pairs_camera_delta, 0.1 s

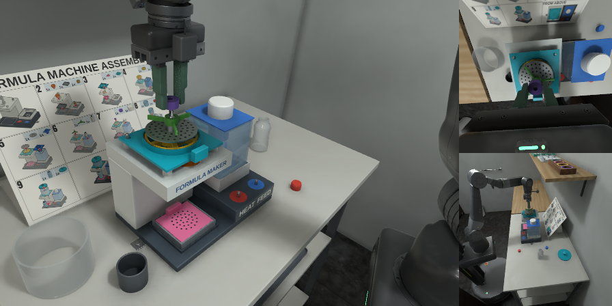R -101 -92 545, -9 84 53, 65 -36 67, 28. Base. Camera 516, 9 -84 -54

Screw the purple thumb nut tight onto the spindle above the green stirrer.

position x=+0 y=+1 z=+1 rotation rx=+0.0 ry=+0.1 rz=+0.3 grip=-11 | base forward=+0 left=+0 turn_left=+0.0
